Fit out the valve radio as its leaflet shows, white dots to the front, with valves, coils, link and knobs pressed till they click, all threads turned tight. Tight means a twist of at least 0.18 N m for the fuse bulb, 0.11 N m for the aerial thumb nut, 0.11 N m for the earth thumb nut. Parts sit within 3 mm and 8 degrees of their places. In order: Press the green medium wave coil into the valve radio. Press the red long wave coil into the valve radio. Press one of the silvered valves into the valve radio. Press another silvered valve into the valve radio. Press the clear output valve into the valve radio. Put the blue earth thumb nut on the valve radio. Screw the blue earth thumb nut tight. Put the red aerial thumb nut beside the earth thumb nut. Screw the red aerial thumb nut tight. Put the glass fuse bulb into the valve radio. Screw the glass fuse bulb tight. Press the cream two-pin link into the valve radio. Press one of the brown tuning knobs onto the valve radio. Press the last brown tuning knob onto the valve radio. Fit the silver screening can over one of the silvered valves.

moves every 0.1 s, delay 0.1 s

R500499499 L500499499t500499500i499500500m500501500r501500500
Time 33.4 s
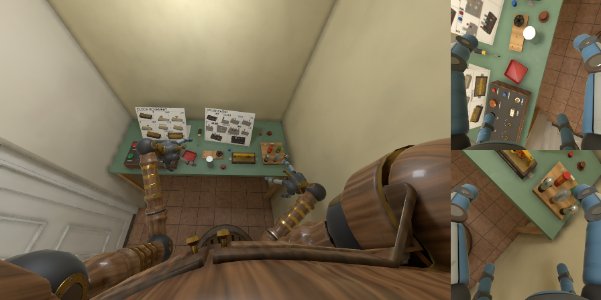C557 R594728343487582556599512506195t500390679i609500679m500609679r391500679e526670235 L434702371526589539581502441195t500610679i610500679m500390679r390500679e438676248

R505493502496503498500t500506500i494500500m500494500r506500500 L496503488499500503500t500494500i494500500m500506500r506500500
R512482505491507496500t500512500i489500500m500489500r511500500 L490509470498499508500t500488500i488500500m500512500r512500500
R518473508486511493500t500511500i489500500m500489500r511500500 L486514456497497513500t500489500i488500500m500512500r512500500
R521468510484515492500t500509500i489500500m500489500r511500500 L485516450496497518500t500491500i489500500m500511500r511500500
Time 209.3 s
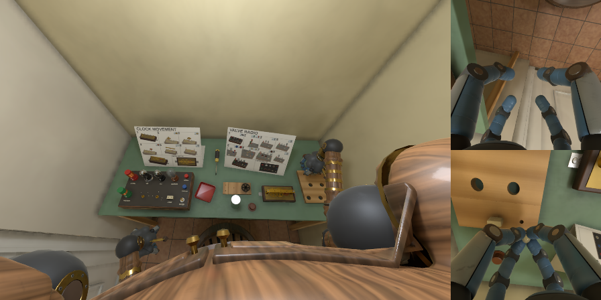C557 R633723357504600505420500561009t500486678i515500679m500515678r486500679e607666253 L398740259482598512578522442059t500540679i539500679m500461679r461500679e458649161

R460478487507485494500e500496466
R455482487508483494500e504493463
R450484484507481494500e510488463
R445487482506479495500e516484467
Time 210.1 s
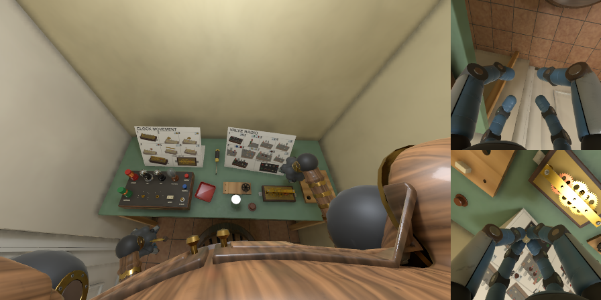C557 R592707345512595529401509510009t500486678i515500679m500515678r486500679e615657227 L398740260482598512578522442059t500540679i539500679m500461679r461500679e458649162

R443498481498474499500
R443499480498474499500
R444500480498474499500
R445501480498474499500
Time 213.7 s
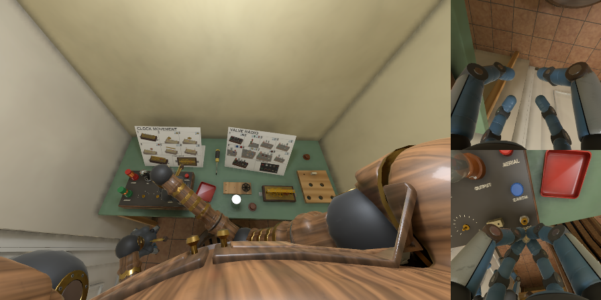C557 R440708310500600500551500414009t500486678i515500679m500515678r486500679e522670255 L398741260482598512578522442059t500540679i539500679m500461679r461500679e459649162

R503505500e506502505
R502502500e503501503
R501501499
hold
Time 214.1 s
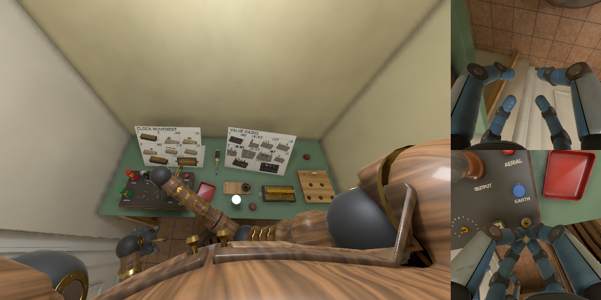C557 R439711310500600500552500414009t500486678i515500679m500515678r486500679e523671256 L398740260482598512578522442059t500540679i539500679m500461679r461500679e459649162

hold
hold
hold
hold
R503500500
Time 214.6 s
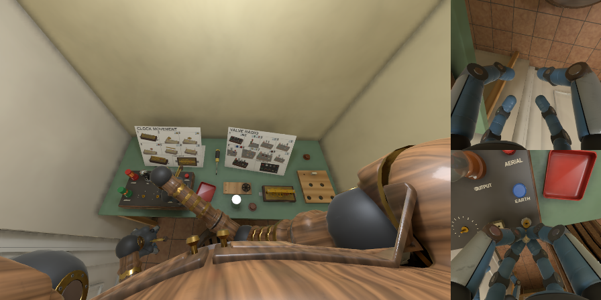C557 R439711310500600500552500414009t500486678i515500679m500515678r486500679e524671257 L398741260482598512578522442059t500540679i539500679m500461679r461500679e459649162

hold
hold
hold
R501510500
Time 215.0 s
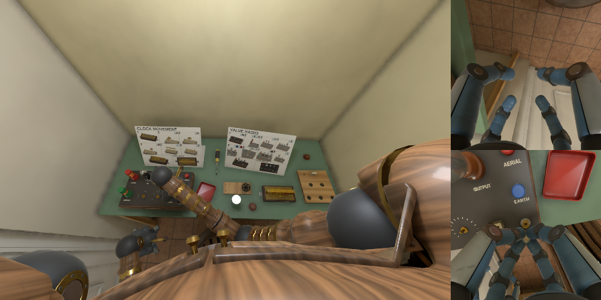C557 R440711310500600500552500414009t500486678i515500679m500515678r486500679e524671257 L398741260482598512578522442059t500540679i539500679m500461679r461500679e459649162

R500519501e506502507
R501517501e506501507
R501509500500500500500e503500503
R500506499
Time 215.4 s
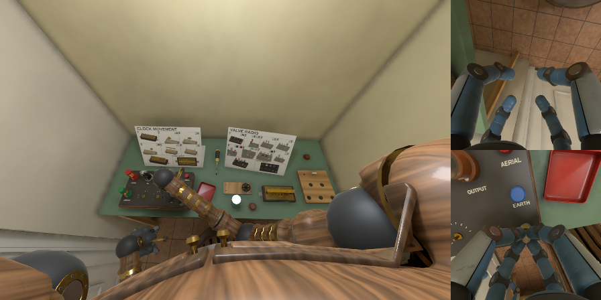C557 R440718310500600500552500414009t500486678i515500679m500515678r486500679e526672258 L398741260482598512578522442059t500540679i539500679m500461679r461500679e459649162

R501505499
hold
hold
hold
R501500500500514500500
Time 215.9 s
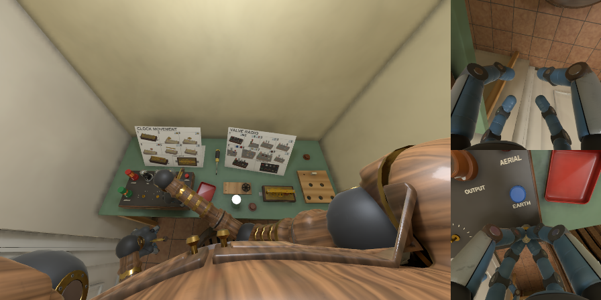C557 R440719310500600500552500414009t500486678i515500679m500515678r486500679e527672259 L398741260482598512578522442059t500540679i539500679m500461679r461500679e459649162

R501499500500529501500i478501487m500479487
R501499500500538501500
R501499500500544500500e495499494
R501499500500548500500t500513492i479500487r522499486
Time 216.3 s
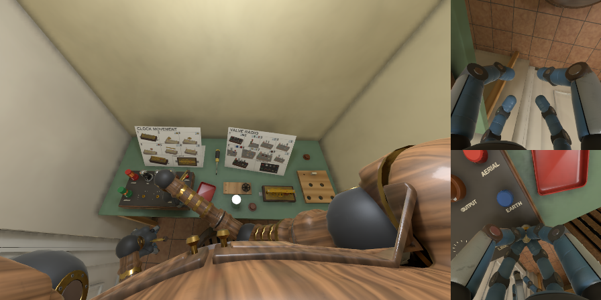C557 R440719310500600500517500401009t500486678i515500679m501515678r486500679e527672258 L398741260482598512578522442059t500540679i539500679m500461679r461500679e459649162

R501499499500548500500
R501499500500548500500e494498492
R501499500500549500500
R501499499500550500500
